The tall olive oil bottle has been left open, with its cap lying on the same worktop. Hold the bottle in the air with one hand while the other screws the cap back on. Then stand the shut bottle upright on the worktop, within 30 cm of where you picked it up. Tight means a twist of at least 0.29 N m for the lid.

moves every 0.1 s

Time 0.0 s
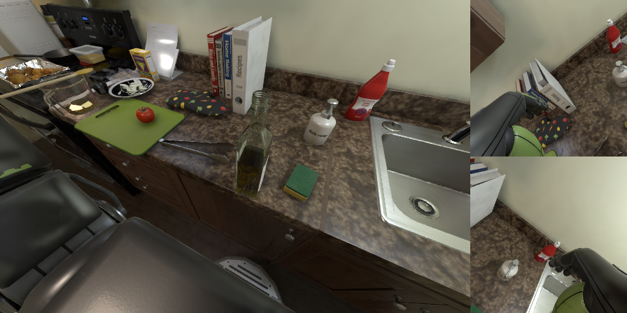C549 R562483312500600501543500590096t515488623i521606624m504606625r487607622l472604602e580480235 L482483331500600500457500410096t515512623i521394624m504394625r487393622l472396602e420487291 E526549

R501499499 L501499499
L500499499
L498498499501499499500
L494497500502499498500
L489496501502498497500
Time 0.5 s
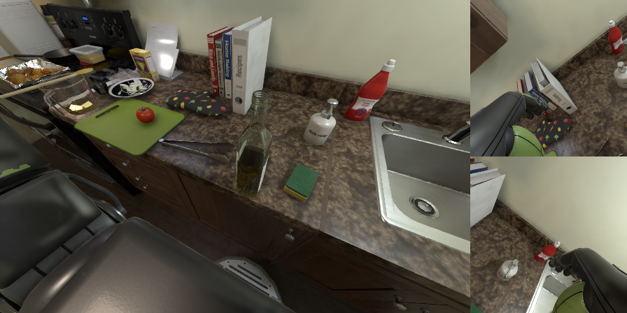C549 R562483312500600500543500590096t515488623i521606624m504606625r487607622l472604602e580480235 L481483331502600501457502410096t515512623i521394624m504394625r487393622l472396602e419487291 E526549

L485495503503497496500e487503492
L480494504504496495500e484505489
L476493504505495494500e481508489
L472494505506495493500e477511489
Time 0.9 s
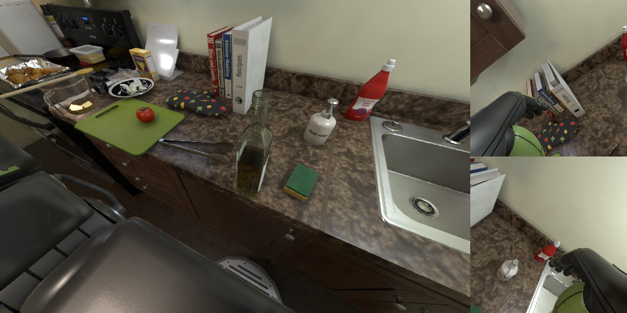C549 R562482312500600500543500590096t515488623i521606624m504606625r487607622l472604602e580480235 L473481333509599507463509408096t515512623i521394624m504394625r487393622l472396602e412490287 E526549

L469495506506495492500e474513488
L465496507506495491500e473517488
L464498507506495490500e472521488
L463500508507495489500e471525489
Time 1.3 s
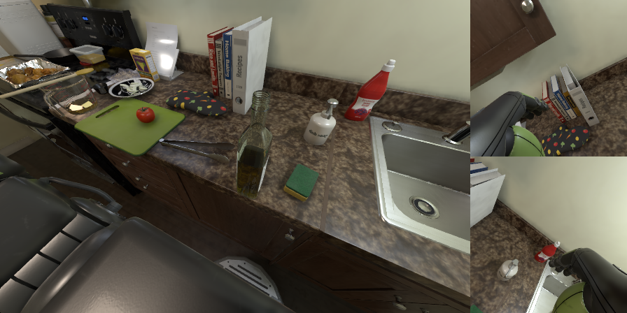C549 R562483312500600500543500590096t515488623i521606624m504606625r487607622l472604602e580480235 L459480337522596517472522407096t515512623i521394624m504394625r487393622l472396602e401497282 E526549

L463503509507496488500e471529490
L464506510507497487500e472533492
L467509511507498487500e475535495
L472512512506499487500e477539499
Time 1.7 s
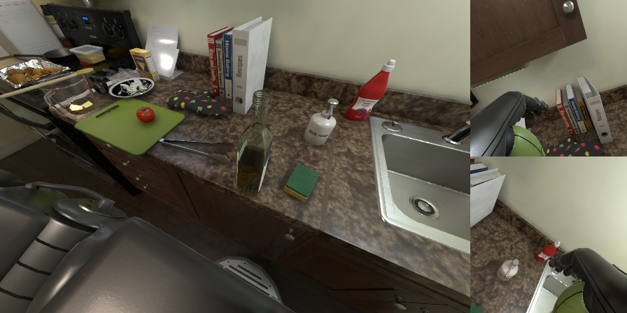C549 R562483312500600500543500590096t515488623i521606624m504606625r487607622l472604602e581480235 L446482341536589527481535408096t515512623i521394624m504394625r487393622l472396602e389511278 E526549

L478516513505501488500e481540503
L484520515505503489500e485540508
L492525517503505491500e489541511
L501531518501506494500e493539514
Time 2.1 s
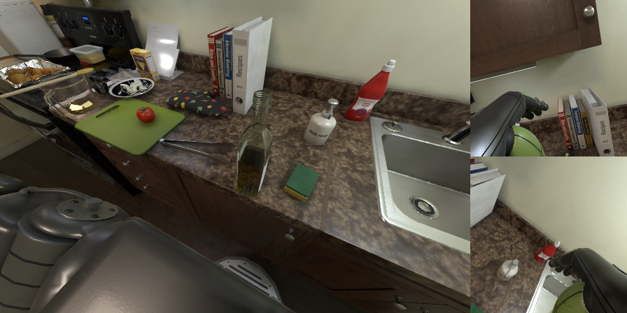C549 R562482312500600500543500590096t515488623i521606624m504606625r487607622l472604602e581480235 L437490348554578531485546412096t515512623i521394624m504394625r487393622l472396602e382528281 E526549

L509537519499508497500e498536519
L517539517498510501500e502532522
L523540515496511504500e505526522
L528541512495512506500e506521522
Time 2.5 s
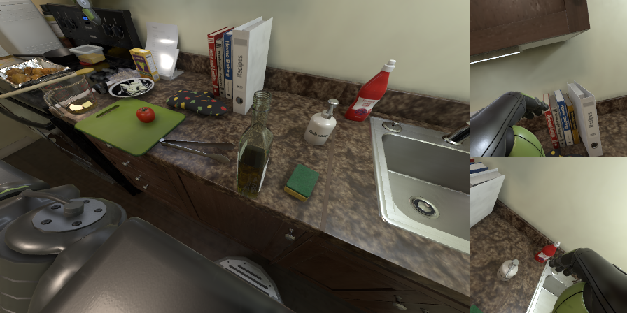C549 R563483312500600500543500590096t515488623i521606624m504606625r487607622l472604602e581480235 L443505355559578523475544414096t515512623i521394624m504394625r487393622l472396602e383542290 E526549

L533539508496513507500e509517522
L536536504497514509500e511515522
Re499500500 L539533501498514510500e513510524
L540529498499515510500e516507523
